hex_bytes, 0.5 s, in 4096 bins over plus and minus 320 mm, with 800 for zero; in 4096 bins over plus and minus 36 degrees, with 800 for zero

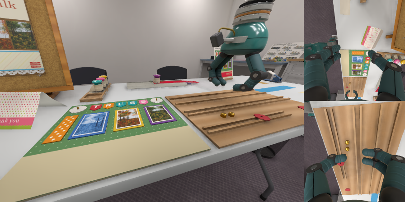R 213 84 278, -1 100 2, -25 -2 97, 33, tips 0 -26 129, 12 25 130, -12 25 130. L -361 -116 131, 0 100 0, -25 0 97, 67, tips 0 43 146, 12 -41 146, -12 -41 146. Base. Head -14 24. Camera 928, 0 41 91, 100 0 0

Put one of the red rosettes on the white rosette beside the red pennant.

659693923800800800BE280080080880080380580080680680080080080080080076F800800800800800800800800800800800800800800
